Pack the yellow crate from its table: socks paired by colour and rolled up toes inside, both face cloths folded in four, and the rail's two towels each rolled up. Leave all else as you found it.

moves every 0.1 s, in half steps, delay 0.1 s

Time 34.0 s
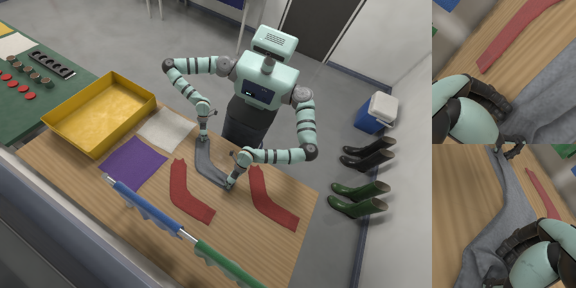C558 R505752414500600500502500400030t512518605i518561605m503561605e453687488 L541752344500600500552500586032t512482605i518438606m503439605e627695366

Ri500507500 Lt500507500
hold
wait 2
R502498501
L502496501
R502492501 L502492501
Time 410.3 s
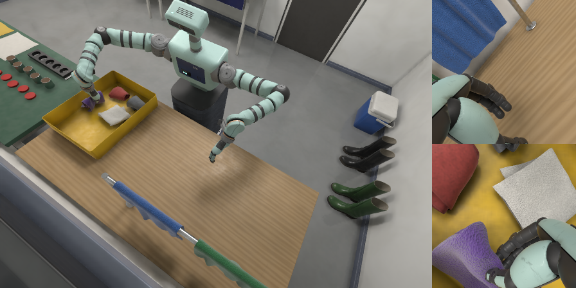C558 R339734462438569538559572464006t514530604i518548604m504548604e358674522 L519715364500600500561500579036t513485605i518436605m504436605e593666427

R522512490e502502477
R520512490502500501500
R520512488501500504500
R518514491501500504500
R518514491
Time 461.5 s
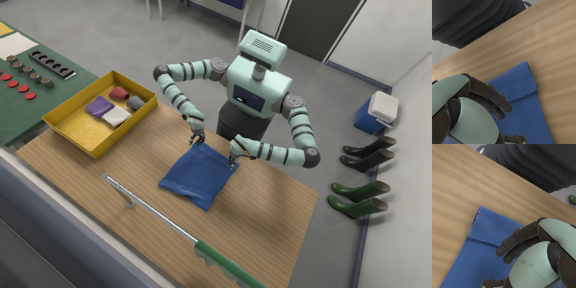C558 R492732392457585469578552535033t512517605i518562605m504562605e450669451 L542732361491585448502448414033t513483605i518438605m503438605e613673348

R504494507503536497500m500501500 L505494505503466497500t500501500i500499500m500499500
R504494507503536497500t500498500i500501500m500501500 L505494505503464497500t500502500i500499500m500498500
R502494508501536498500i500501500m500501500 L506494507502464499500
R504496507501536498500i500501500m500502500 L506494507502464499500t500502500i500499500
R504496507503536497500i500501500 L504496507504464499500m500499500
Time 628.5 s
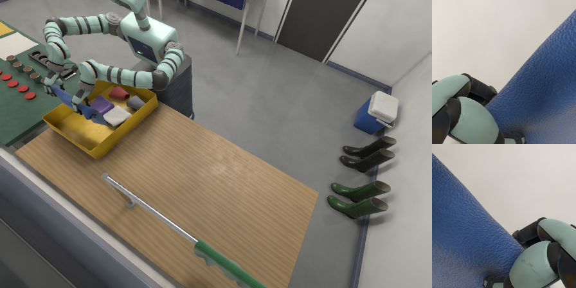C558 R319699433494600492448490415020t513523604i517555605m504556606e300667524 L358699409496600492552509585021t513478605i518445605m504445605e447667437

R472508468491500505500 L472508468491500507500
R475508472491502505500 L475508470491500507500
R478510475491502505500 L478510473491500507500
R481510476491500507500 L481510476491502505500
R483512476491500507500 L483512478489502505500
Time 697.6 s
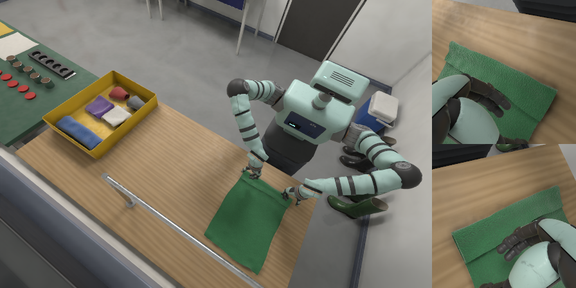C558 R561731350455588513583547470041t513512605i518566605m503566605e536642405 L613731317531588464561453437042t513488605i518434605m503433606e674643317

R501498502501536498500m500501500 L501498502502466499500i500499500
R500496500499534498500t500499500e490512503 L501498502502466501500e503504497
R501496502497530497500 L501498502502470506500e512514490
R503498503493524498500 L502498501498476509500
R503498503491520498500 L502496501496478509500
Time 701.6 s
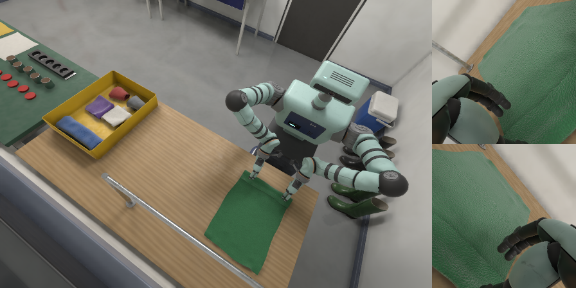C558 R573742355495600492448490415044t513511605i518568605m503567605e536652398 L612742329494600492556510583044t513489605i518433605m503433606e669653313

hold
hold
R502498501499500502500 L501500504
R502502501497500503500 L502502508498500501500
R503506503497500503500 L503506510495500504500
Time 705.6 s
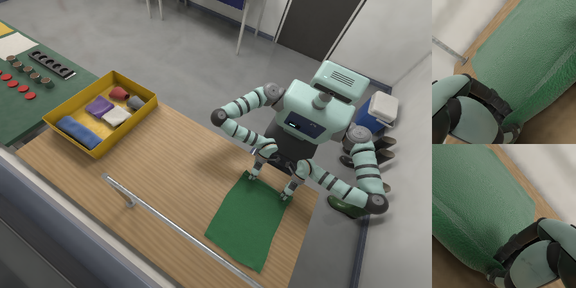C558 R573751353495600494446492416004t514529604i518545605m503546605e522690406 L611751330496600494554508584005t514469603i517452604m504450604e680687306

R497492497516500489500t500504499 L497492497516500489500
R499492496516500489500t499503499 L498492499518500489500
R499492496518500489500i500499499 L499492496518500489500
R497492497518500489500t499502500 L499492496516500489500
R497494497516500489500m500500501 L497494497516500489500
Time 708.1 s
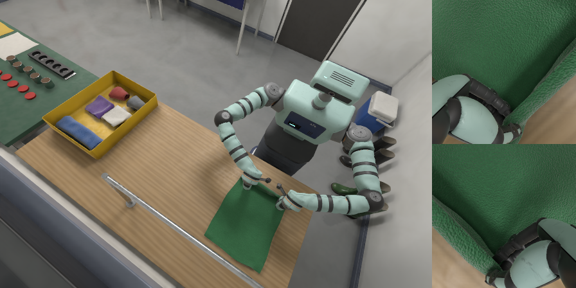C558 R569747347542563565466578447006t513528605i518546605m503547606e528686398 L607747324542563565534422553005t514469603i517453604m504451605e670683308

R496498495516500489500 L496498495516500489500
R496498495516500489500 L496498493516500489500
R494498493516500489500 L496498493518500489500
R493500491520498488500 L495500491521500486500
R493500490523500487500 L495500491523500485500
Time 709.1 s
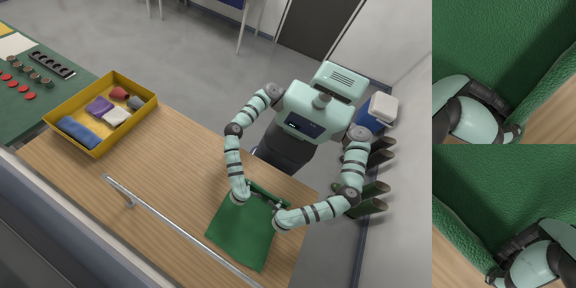C558 R566747343551531580483595474006t513528605i518546605m503547606e539690386 L605747320552530580517405525005t514469603i517453604m504451605e655689313

hold
hold
hold
R498498501 L499498498
R497498497499500498500i500501500 L497498497
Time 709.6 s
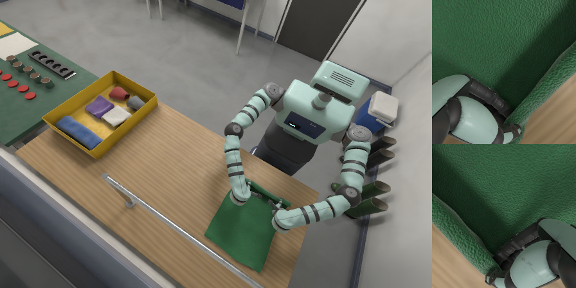C558 R567747343551531580483595474006t513528605i518546605m503547606e539690386 L605747320552531580517405526005t514469603i517453604m504451605e655689313

R494498493t500503500i500502501m500501500 L496498493
R494500493i500501501 L495498491
R494500493t500504500i499501500e520518488 L496500493e480518512
R494500493m500500499e518520489 L496500493e484518511
R496500495495500504500t500504499e511514495 L496500493495500504500e491512507
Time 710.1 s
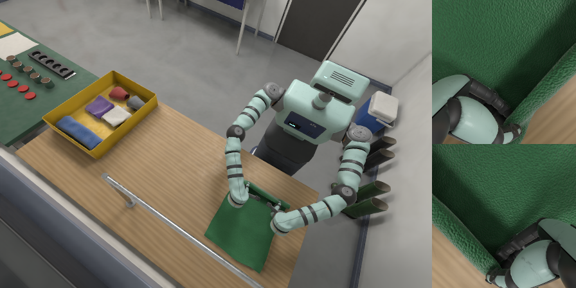C558 R564747340552531580484595474006t513530605i517548606m503548606e542693384 L603747317551531580517405526005t514469603i517453604m504451605e651691315

R496500495491500507500i500499499e501510502 L496498495490500507500e500508500
R496500495490500507500 L497498497488500508500
R497502497488500508500m500498500 L499502496490500507500
R497500497488500508500i500498499 L498500494490500507500e506508498
R498502499490500507500i500497499 L497502497490500507500
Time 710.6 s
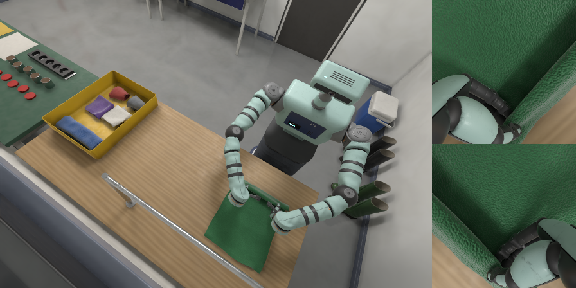C558 R563749338549542577478591465005t513531605i518549605m503548606e540694386 L602749315549542576523409535005t514469603i517453604m504451605e654692314

R500500500491500505500 L499502498491500507500
R500500500493500504500t500501499i500498500m500499499 L502500499493500504500
R501498502495500504500 L502498501495500504500m500504498
R501496502495500504500t500499499i500500499m501502499 L501496504495500504500
R501496502495500504500t500499499i500501499 L501494502495500504500t500491498i500505499m500503499
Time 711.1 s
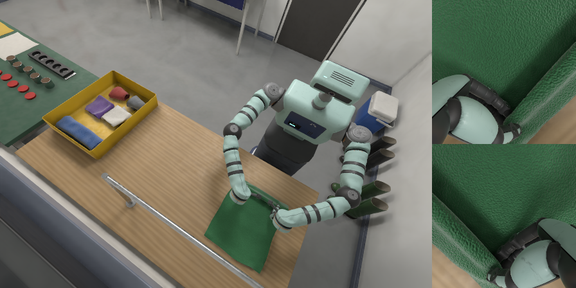C558 R563750338547548574475588459005t513530604i518548606m503548605e538694388 L601750314548548574526412540005t514469603i517453604m504451605e657692313

R501496502493500504500t500498499i500502499m501503499 L502494501493500504500t499500500i500499500m500499500
R501494504493500504500t500496500i500504500m500504500 L502496501491500505500t498505501i500495501m500496501
R501494502491500507500t500495500i500505500m499504500 L501494502491500507500t498505501i500495501
R500494500491500507500t500495501i500505501m499504501 L500494500493500506500t498508501i500493501m500495500
R500492500491502505500t500496501i500504501m500504501 L500494500493500504500t499504500i500497500m500497500
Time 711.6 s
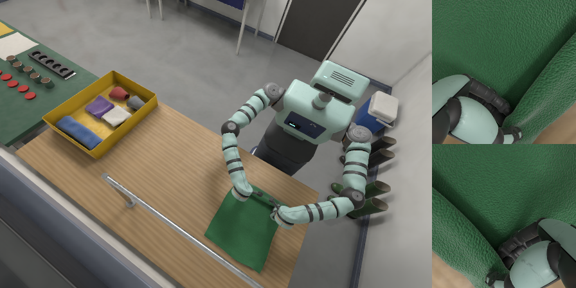C558 R562749337545556570470583453016t513525604i518554605m503554605e535692390 L601749314545556570530417547015t513474605i518447605m503447605e660691311

R499492498491500505500t500496501i500503501 L499494498491500505500t500505500i500496500m500496500
R497492497491500507500i500503500m500503500 L497492497490500507500t500501500i500499500m500499500
R496490493490500507500t500497500i500503500m500503500 L496490493490500507500t500504500i500496500m500496500
R493488490490500507500t500499500i500501500m500501500 L494488487490500507500t500502500i500498500m500498500
R490488488490500507500t500496500i500503500m500503500 L492486488490500507500t500504500i500496500m500496500
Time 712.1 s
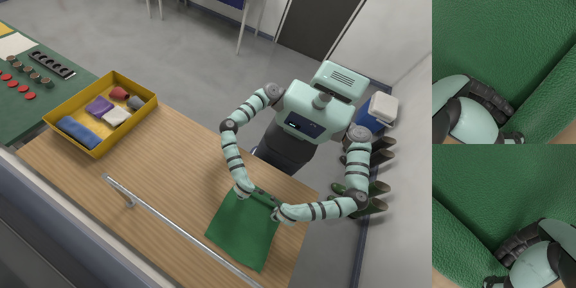C558 R561748335542564565466577446024t512521605i518558605m504558605e533691392 L600748312542564564534423554024t512479605i518442605m503442605e662690310

R492486488490500507500t500498500i500502500m500502500 L491486490490500507500t500502500i500498500m500498500
R496486493488500508500t500495500i500504500m500504500 L494486493490500507500t500504500i500496500m500496500
R498486499486500508500t500498500i500501500m500501500 L499484496486500510500t500502500i500498500m500498500
R501484502482500511500t500496500i500504500m500504500 L502484501481500514500t500504500i500497500m500497500
R504484505478500517500t500499500i500502500m500502500 L504484505477500515500t501502500
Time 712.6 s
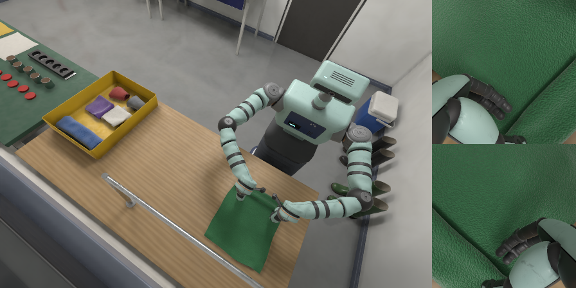C558 R559745332535576555460565436032t512517605i518562606m504562605e530688395 L598745309536576554541435564033t512483604i518438605m503438605e666687309

R505484509474500518500t500497500i500504500m500504500 L507484509476500517500t501504500i500497500m500497500
R507482510474500518500i500501500m500501500 L507484510474500518500t500502500i500498500m500498500
R508482512474500518500t501496500i500503500m500503500 L508484512474500518500t500503500i500497500m500497500
R510484514475500515500t501498500i500501500m500501500 L510482514474500518500i500498500
R511484518475500515500t500497500i500503500m500503500 L511482516475500515500t500503500i500497500m500497500
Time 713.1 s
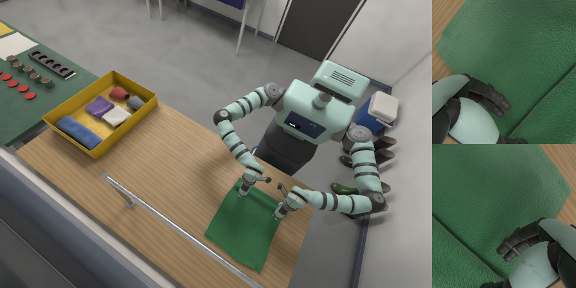C558 R560742334522592534451540423040t513513605i518566606m504566606e524685402 L599742311522592533550461577040t513487604i518434605m503434605e676683307

R512482520474500518500t500498500 L511482518475500515500
R514482521474500518500t500497500i500503500m500503500 L514482521474500518500t500503500i500497500m500498500
R517482522475500515500 L517484524476500517500
R517482522477500515500t500497500i500502500m500502500 L515484525478500517500t500503500i500498500m500498500
R515486523481500514500i500502500m500502500 L515484523479500514500i500498500m500498500
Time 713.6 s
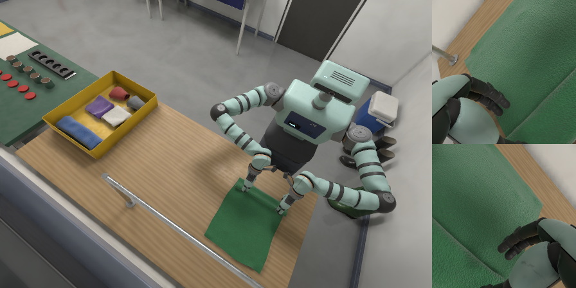C558 R563738338508599512447514417046t513510605i518569606m504569606e521683407 L602738315508599512554486583046t513490605i518431605m503431605e681681306

R512488520484500511500 L514488519484500511500
R511490516488500508500 L511490516488500508500
R507494509493500506500
hold
L501498502
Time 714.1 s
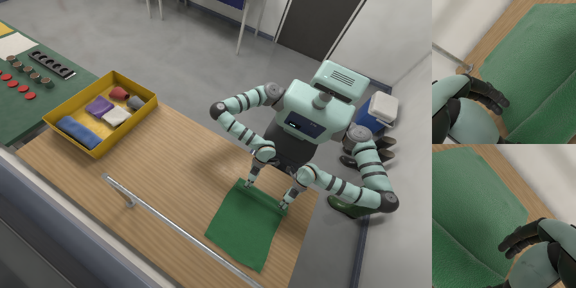C558 R565736342500600500446500416049t513508605i518570606m504570606e520682409 L604736318500600500554500584050t512492605i518429605m503430605e684680306

hold
R501496504
hold
R503500503498500501500 L503500503496500501500
R504506505495500504500 L504506507493500504500
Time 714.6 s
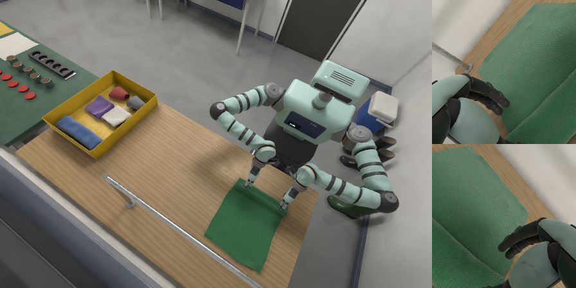C558 R565736342500600500446500416049t513508605i518570606m504570606e520682409 L604736318500600500554500584050t512492605i518429605m503430605e684680306

R505512509491500507500 L505512511491498507500
R507516510486502508500 L507516510486500508500
R508520512484500509500 L508520512484500511500
R507522510484500511500 L508522512484500511500
R505522509484500511500 L505522509484500511500i500501500
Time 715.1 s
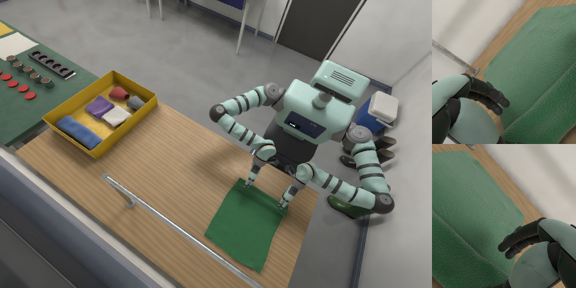C558 R566741344493599489446487417049t513508605i518570606m504570606e520687409 L605741320493599488554514583050t512492605i518429605m503430605e683685306

R504522507486500510500 L504522507484500511500
R504522505490500507500 L504522505488500508500
R503524503 L501522504
R502524501 L501524504
R501524502 L501524502
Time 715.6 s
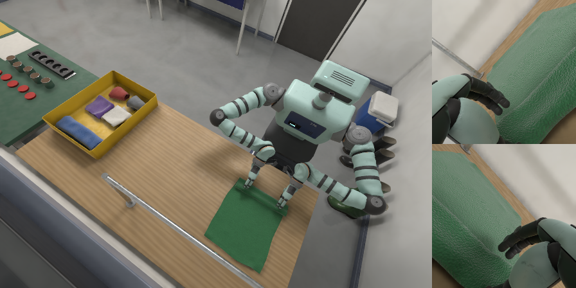C558 R567749344487597480448476418049t513508605i518570606m503570606e521696409 L605749321487597479552525581049t512492605i518430605m503430605e682694307

R501520502 L501520502
R502514501 L501514502
R502506501496500501500t500501500m500499500 L502508501498500501500t500499500m500501500
R500500500493500504500t500506500i500497500m500498500e501504498 L502502501493500504500t500494500i500504500m500502500
R498500501490500507500t500502500i500498500e503506497 L500498500490500507500t500498500i500502500
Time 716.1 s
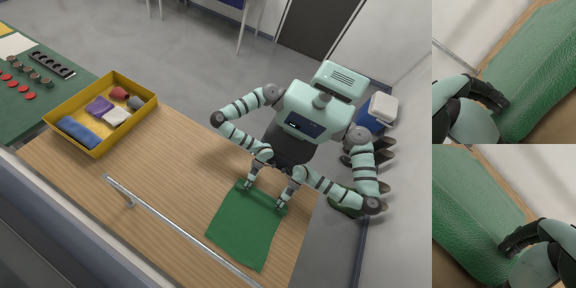C558 R567753344486596477448473419047t513510605i518570606m504570606e522699409 L605753321485596476552528581048t513491605i518431605m503430605e682698307

R500498500490500507500t500505500i500496500m500495500 L498498499490500507500t500495500i500505500m500505500
R500498500490500507500t500504500i500495500m500495500 L498500499490500507500t500496500i500505500m500505500
R499500498490500507500m500494500 L499502498490500507500i500505500m500505500e496510501
R499500498490500507500t500504500i500494500m500494500 L499502498490500507500t500496500i500505500m500505500
R499502498490500507500t500504500i500494500m500494500 L498502499490500507500t500496500i500506500m500505500
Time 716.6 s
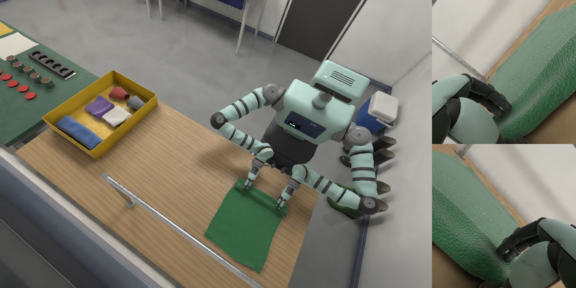C558 R566753343480593469450463422036t513515605i518564606m504563606e522701409 L605753320480593468550537578036t513485604i518437606m503436605e682700308

R497502497488500508500t500504500i500494500m500494500 L497502497488500508500t500496500i500506500m500505500
R497502497488500508500t500504500i500494500m500494500 L499502496488500508500t500497500i500506500m500506500
R498502499490500507500t500504500i500494500m500494500 L499502498490500507500t500493500i500506500m500506500
R498502499490502507500t500503500i500494500m500495500e505508496 L499502498490500507500t500497501i500505500m500506500
R499500498488502508500t500505500i500494499m500494499 L498502499488500508500t500493501i500506500m500506500
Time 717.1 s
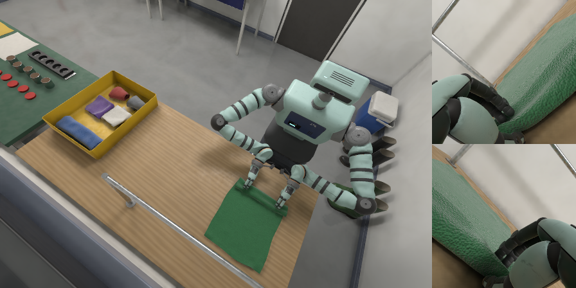C558 R565753342474587459452451427018t513523604i518554606m504553606e524705409 L604753319474587459547549573018t513476604i518447606m503446606e682705309

R499500498490500509500t500503500i500495499 L498500499488500508500t500497501m500506500
Rt500503500m500497500 L499500498t500495500
R500496500500500500500t500503500i500498500 L499496498502500499500t500495499i500505499m500503499
R500492500507500494500t499504500 L500492500507498496500t501489496i500509497m500505498e496480495
R500490500512500492500t500502499m500498499 L501490502510498493500t501489496i499510497
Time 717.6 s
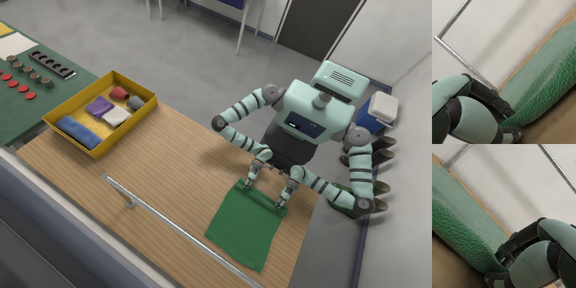C558 R565753342472586457453449428010t513527604i518550605m504550606e524706409 L603753318472586456546552572006t513470604i518452605m503451605e682705309

R501488502514500490500t501509497i499494498m500496498 L503490503514500490500t501493498i499506498
R503488503516500489500t501514495i499490496m500494497 L503488503516500489500t500495499i500505499m500502500
R503488503518500489500t501514495i499490496m500494498 L501486502518500489500t500496499i500503499
R501488504521500486500 L501488504521500486500t500497499
R503486503523500485500 L504486505523500485500e500460492
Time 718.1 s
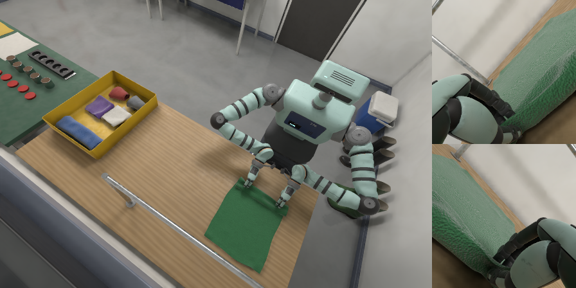C558 R565751342482594472449466421004t513531603i517548605m503547605e522699409 L604751319482594471551534579005t513471605i518454605m503453605e682698308

R504484505525500485500t502512496e495460495 L504484505525500485500t500497499
R504484507526500482500t502511496i500492497e496460495 L504484507526500482500i500502500
R507484509526500482500t501510497i500493498m500497499e496466499 L507486509526500482500t500497500
R507486509526500482500t501509497i500494498e498470499 L507486509526500482500i500501500
R507484509526500482500t501508498 L505484509526500482500
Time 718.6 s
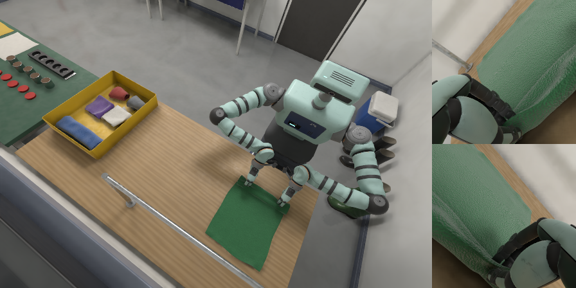C558 R567748345497600495446495416004t513530604i517547605m503546605e521690409 L606748321497600495554506584006t512472605i518454606m503453605e682688306

R505486509526500482500t501507498i500495498 L505486509526500482500i500502499
R505488509526500482500t501506498i500496499m500498499 L506486507526500482500
R504490507525500485500t501505499 L505488505524500483500
R504490505525500485500i500497500m500499500 L504492505525500485500i500502500
R503492503526500482500t500504499i500498499 L501494504527500484500
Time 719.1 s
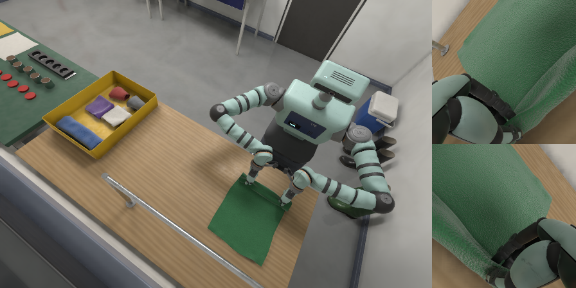C558 R568746347511598518447521418005t513529604i518547605m503546604e521685408 L607746323512598517553480583006t512472605i518454605m503453605e682683306

R501494502526500482500 L501494502526500482500
R499498498528500482500t500504499i500499500 L500496500528500482500
R497498497528500482500t500503499 L499498496528500482500
R496498495528500482500 L496500495528500480500
R496498495530500481500t500502500 L496500493529500479500
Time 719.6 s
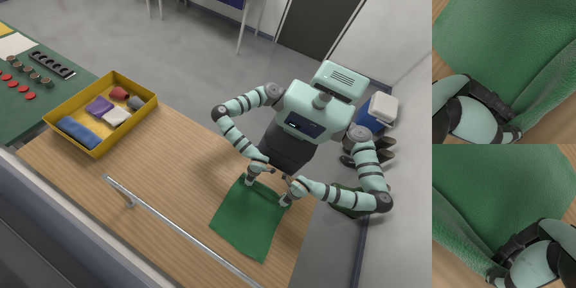C558 R568745347527586542453550428006t513528604i518547605m503546605e522683406 L607745324527587542547450573005t512472605i518455606m503453605e679682306

R496500493529500479500i500499500 L495500491530500481500
R495502491528500480500 L493500491528500482500
R493502491528500482500 L493500490528500482500
R492500492528500482500 L492500486528500482500
R493502490528500482500 L492502486528500482500
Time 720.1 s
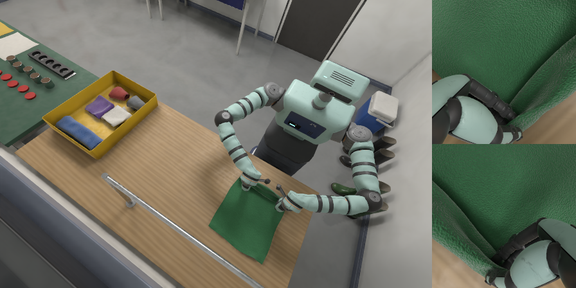C558 R567745345543562566466578448006t513528605i518547606m503546605e528686397 L605745321542562565534422553005t512472605i518455606m503453605e669684308

R492502488530500481500 L490502486528500480500
R492502488528500482500 L490502486526500482500
R492502488524500483500 L490502486524500483500
R493502490521500488500 L492502488521500486500
R494500493516500491500 L493500491516500489500
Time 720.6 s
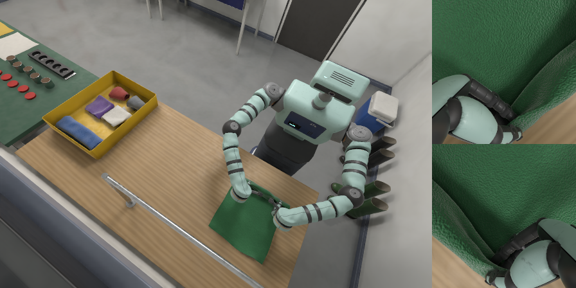C558 R565746341551535578481593470006t513528605i518547606m503545605e539690387 L602746317551537578520407531005t512471605i518455606m503453605e654689313

R498498499509500493500 L499500496509500493500
R501498502503500497500 L502498499503500497500
hold
R503496503
hold
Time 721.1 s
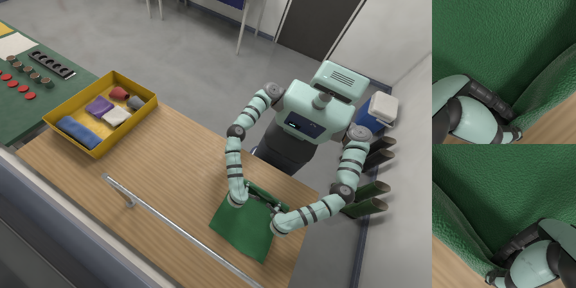C558 R564746341552530580483595475006t513528605i518547606m503545605e542691384 L602746316552531580517405526005t512471605i518455606m503453605e650691315

R500498500 L501496502e491514507
R498498499i500500499m500501500 L499496498i500499500m501500500e488516508
R496498495m500502500 L496498495i500498500m500499500e480514512
R493498491 L493498491m500499500
R495498489498498501500t500504499i500499500 L495498491t500497499m500500499
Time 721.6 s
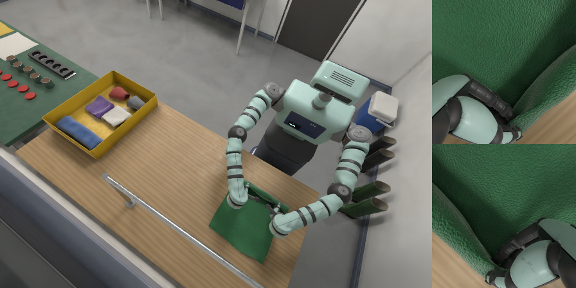C558 R563746339552530580483595475006t513529605i518548605m503547605e544692383 L601746314552531580516405526006t513470605i518453606m503452605e648693317

R495500491t500505499i499498500m500499500 L496500493t500497499i500500499
R496500495497500503500t500509497i499496498m501497499 L496500495499502502500t500497499m500501500
R497500497493500506500t501512496i499493497m501496498e504510499 L496500495493502506500e491510507
R497498497490500507500t501510497i500494498m500497499 L499498496490500507500t500497499m500502500
R497500497488500508500m500497499 L499500496488500508500i500502500
